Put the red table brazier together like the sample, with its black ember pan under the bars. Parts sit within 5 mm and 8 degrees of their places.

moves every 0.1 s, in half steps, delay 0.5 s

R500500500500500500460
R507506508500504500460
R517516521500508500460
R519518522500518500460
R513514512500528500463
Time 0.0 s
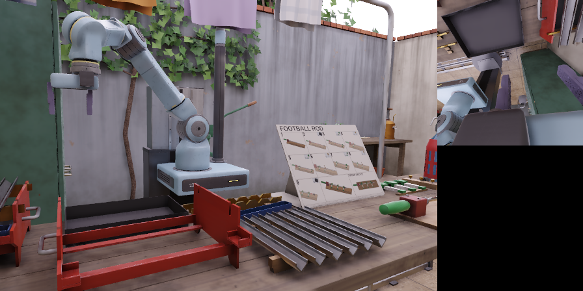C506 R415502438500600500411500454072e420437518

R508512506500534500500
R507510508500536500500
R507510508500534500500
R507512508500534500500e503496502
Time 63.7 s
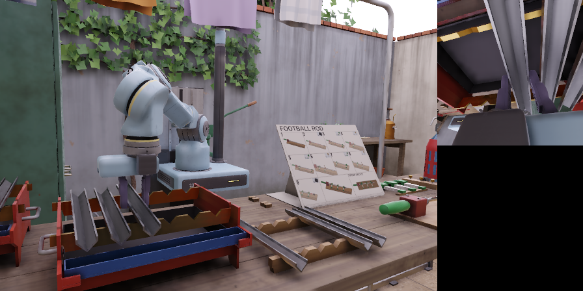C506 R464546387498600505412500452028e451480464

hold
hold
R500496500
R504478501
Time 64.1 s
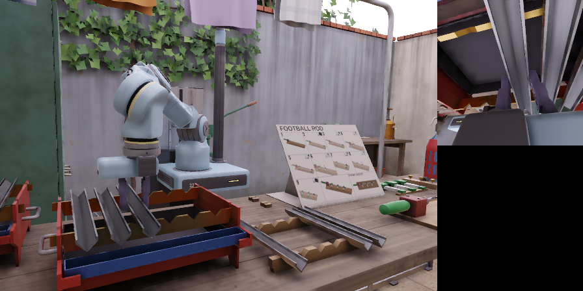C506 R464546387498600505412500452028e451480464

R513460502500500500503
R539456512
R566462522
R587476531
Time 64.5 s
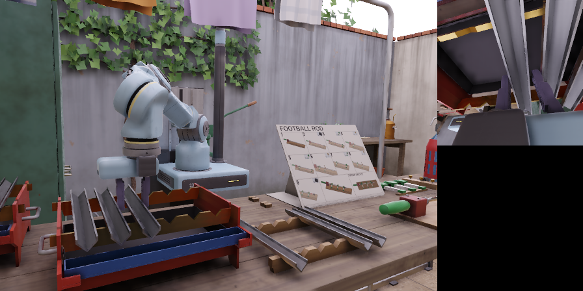C506 R464546387498600505412500452033e451480464

R594490532498500499500e523470510
R599500532e525478507
R599504535e534480505
R597506534498500499500e536484502
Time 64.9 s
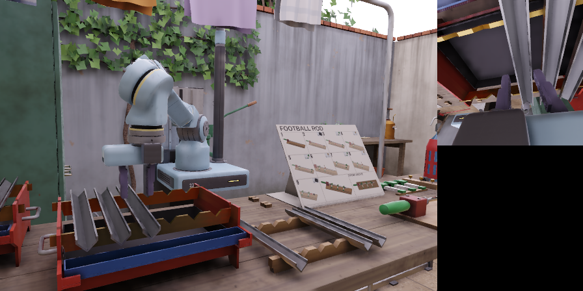C506 R468539388498600505412500453036e453476465

R597508534e537490501
R596508533e541496499
R597506534498500499500
R597506534
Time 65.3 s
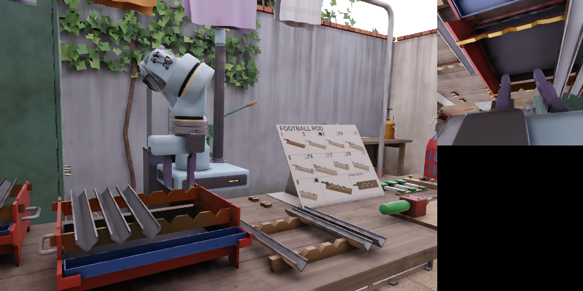C506 R488536395498600504412500453036e459468467

R596506533
R596508533
R596508533498500499500e554508498
R596508533e556512500
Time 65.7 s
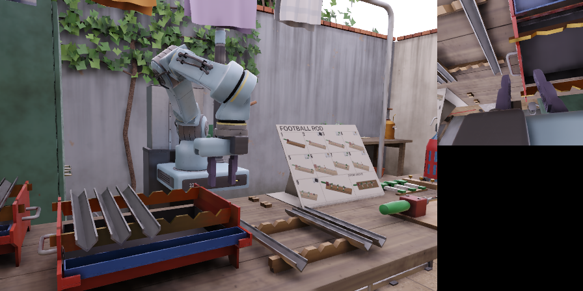C506 R509538402499600503412500453036e467466467

R596512533497502500500e560514500
R596520533497502500500
R594530532498500499500
R584546529
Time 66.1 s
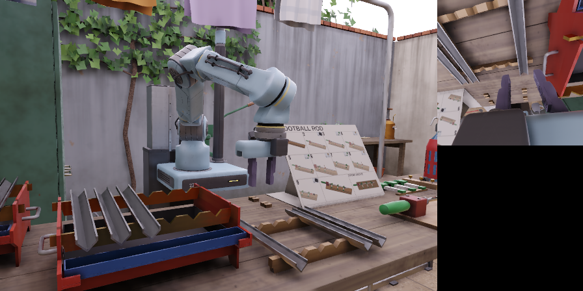C506 R531539410499600502412500453036e480465468

R571562526
R548572516
R528574509e522550487
R512548504
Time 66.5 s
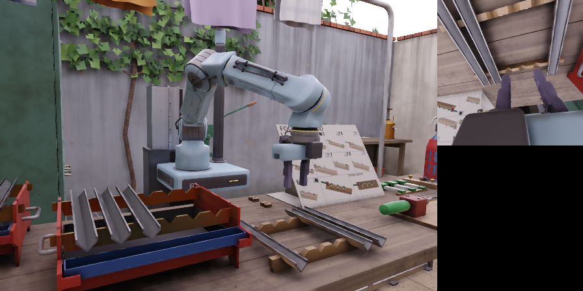C506 R552542417499600501411499454036e493468468

hold
hold
hold
R498520499
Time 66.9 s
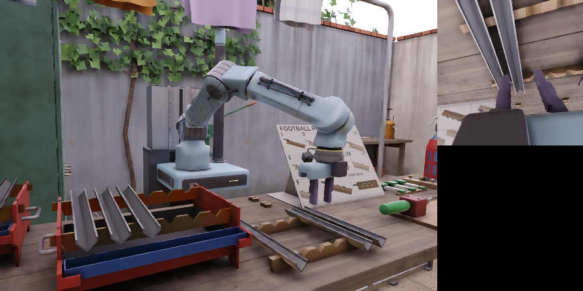C506 R568555422499600500412499453036e505477467

R498536499
R498538499500502500500
R497526498
R496514499
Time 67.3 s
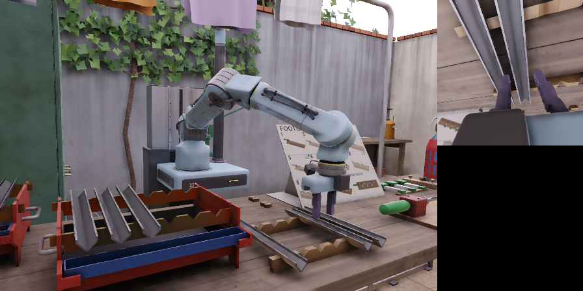C506 R569561423499600500412500453036e506481466

hold
hold
R500500500500500500464
hold
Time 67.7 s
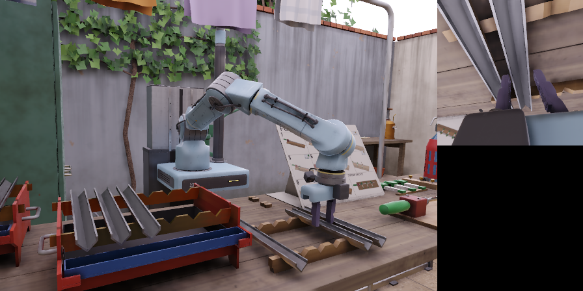C506 R569567423499600500411500454036e506484465

hold
hold
hold
hold
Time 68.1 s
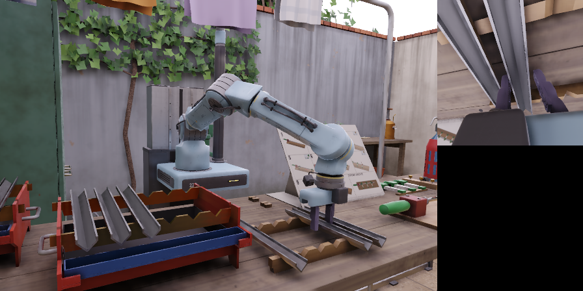C506 R569568423500600500411500454036e506485464

R500496500
R500482500
R498460499
R492438497
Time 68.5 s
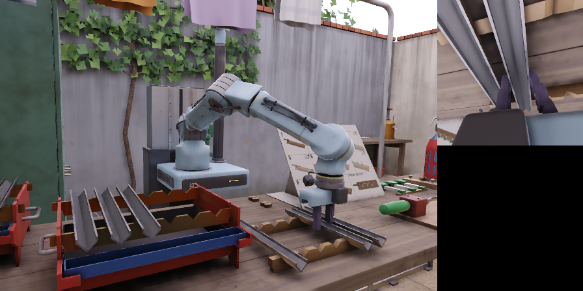C506 R569568423500600500411500454028e506485464

R480420493
R457420487e460452507
R436428482
R417442474
R409456471502500501500
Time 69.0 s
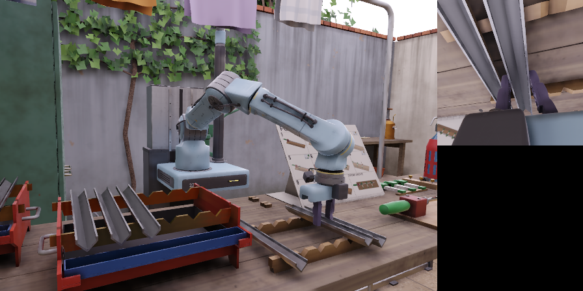C506 R568564423500600500411500454028e506483465

R403470469503500502500
R400478466e434486498
R400484469502498501500
R399486468
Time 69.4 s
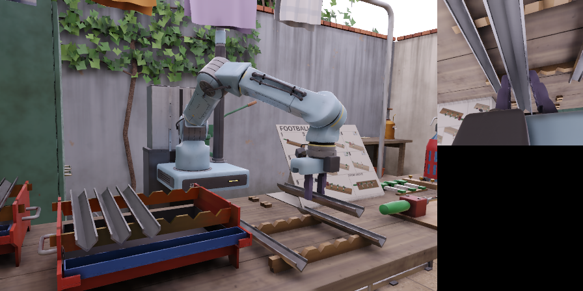C506 R559548420500600500411500454028e498472467

R399486468502500501500
R397486467
R400486466502500501500e447502500
R400484466
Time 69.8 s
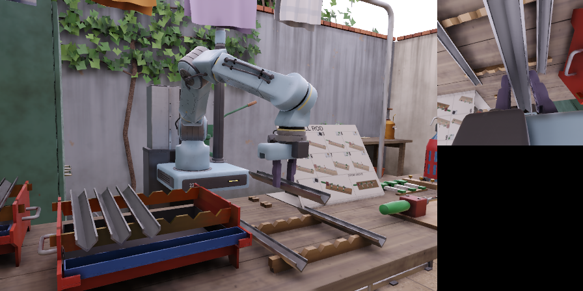C506 R539540413499600501411500454028e483466468

R401488468502500501500
R399488468503500502500
R400494469
R400500466502500501500
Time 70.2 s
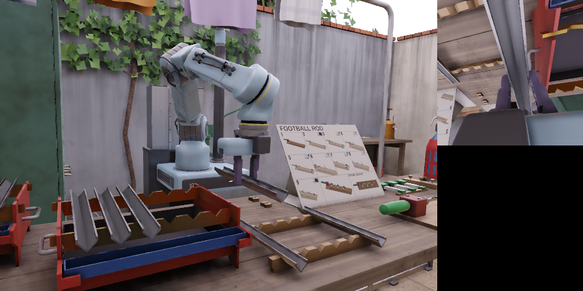C506 R516537406498600503412500453028e471464468

R413516472e464530491
R436532479
R463524489
R488508496
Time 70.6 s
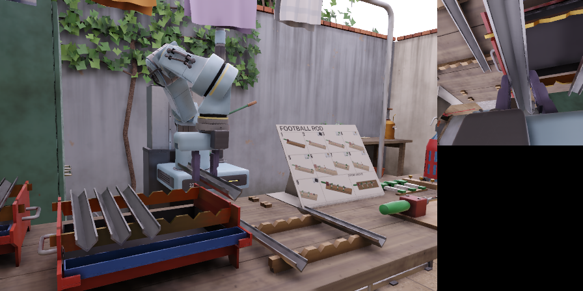C506 R494534399497600504412500453028e461465469

hold
hold
R502510501
R503522500
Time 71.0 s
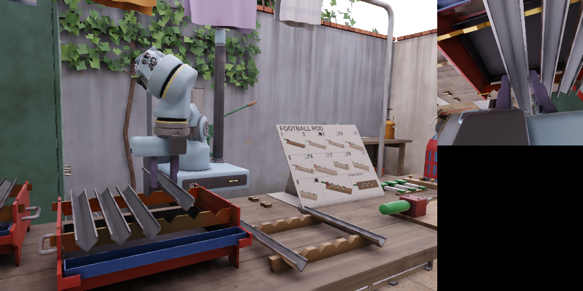C506 R475538393497600505412500453028e454470467

R501526498
R500524500
R500520503
R500518500
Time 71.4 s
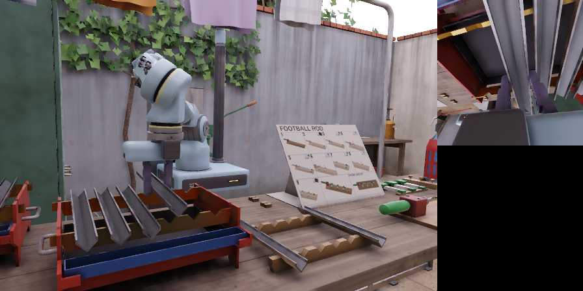C506 R474539393497600505412500453028e453471467

R501510498
hold
hold
R500502500500500500510
